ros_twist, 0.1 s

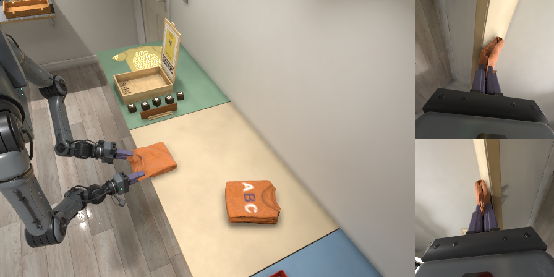R 388 -79 822, 99 11 -10, -10 0 -100, 8. L 380 51 832, 90 -30 -32, 34 -1 94, 7. Base. Camera 222 -883 1861, 38 59 -71, 87 -49 5

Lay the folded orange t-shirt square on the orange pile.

right_twist: {linear: {x: 0.015, y: -0.006, z: 0.062}, angular: {x: 0.04, y: 0.45, z: 0.00}}
right_gripper: {position: 0.005}
left_twist: {linear: {x: 0.019, y: 0.004, z: 0.062}, angular: {x: 0.01, y: 0.15, z: -0.04}}
left_gripper: {position: 0.006}
cmd_vel: {linear: {x: 0.000, y: 0.000}, angular: {z: 0.00}}
